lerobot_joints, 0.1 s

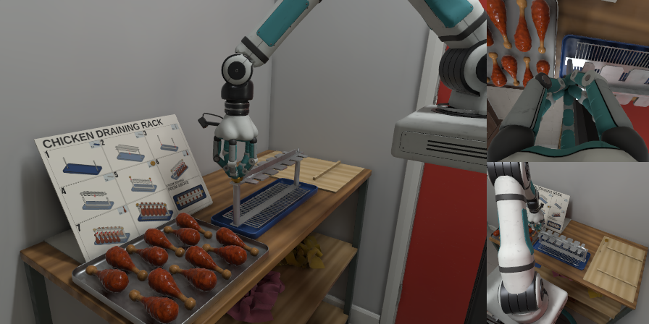R joints -35 36 102 1 41 169, 500 316 943, 0 1 -100, -70 -72 -1, 4, tips 0 -11 144, 12 -11 145, 6 5 141, -6 10 142, -13 -3 144. Torso joints 745. Base. Camera -10 964 1234, 57 -76 -30, -80 -60 2
{"j1.pos": -35.2, "j2.pos": 36.3, "j3.pos": 102.3, "j4.pos": 0.9, "j5.pos": 40.7, "j6.pos": 168.7, "grip.pos": 3, "thumb_x.pos": 0.0, "thumb_y.pos": -11.1, "thumb_z.pos": 143.7, "index_x.pos": 12.4, "index_y.pos": -11.4, "index_z.pos": 144.9, "middle_x.pos": 6.4, "middle_y.pos": 5.0, "middle_z.pos": 140.7, "ring_x.pos": -5.8, "ring_y.pos": 9.5, "ring_z.pos": 142.4, "little_x.pos": -13.5, "little_y.pos": -3.2, "little_z.pos": 143.6, "t1.pos": 745.2, "forward.pos": 0.0, "left.pos": 0.0, "turn_left.pos": 0.0}

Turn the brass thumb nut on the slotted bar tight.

{"j1.pos": -35.1, "j2.pos": 36.7, "j3.pos": 102.4, "j4.pos": 0.4, "j5.pos": 40.7, "j6.pos": 169.5, "grip.pos": 1, "thumb_x.pos": 0.0, "thumb_y.pos": -8.8, "thumb_z.pos": 142.5, "index_x.pos": 6.4, "index_y.pos": -6.4, "index_z.pos": 140.9, "middle_x.pos": 4.9, "middle_y.pos": 7.0, "middle_z.pos": 141.2, "ring_x.pos": -5.6, "ring_y.pos": 6.9, "ring_z.pos": 142.0, "little_x.pos": -8.5, "little_y.pos": -3.0, "little_z.pos": 141.1, "t1.pos": 744.9, "forward.pos": 0.0, "left.pos": 0.0, "turn_left.pos": 0.0}
